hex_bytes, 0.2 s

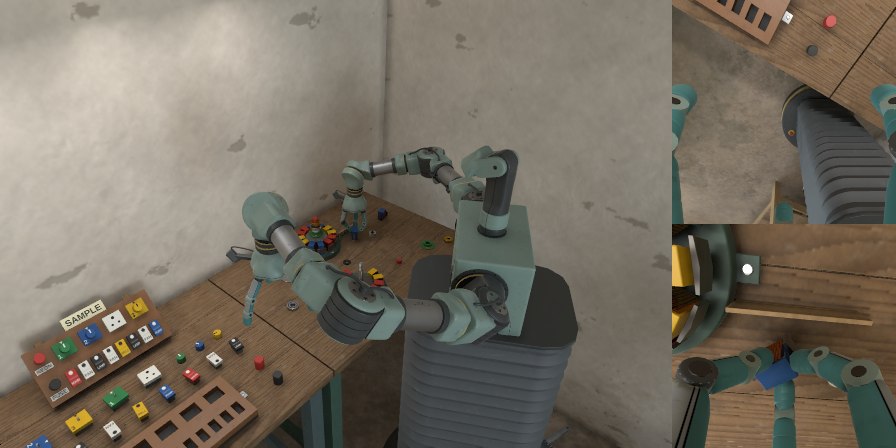R 50 1105 1652, 0 100 0, 92 0 38, 18, tips 0 -19 146, 12 7 145, -15 10 146. L -152 779 874, 0 100 0, -29 0 96, 142, tips 0 82 147, 71 -41 147, -71 -41 147. Base. Camera 1159, -1 55 84, 100 2 0

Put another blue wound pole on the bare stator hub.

6427306FF7FF800736F9E80080D7FA7F37FF7FF80C7F87FF800800800800800800000800800800800800800800800800800800800
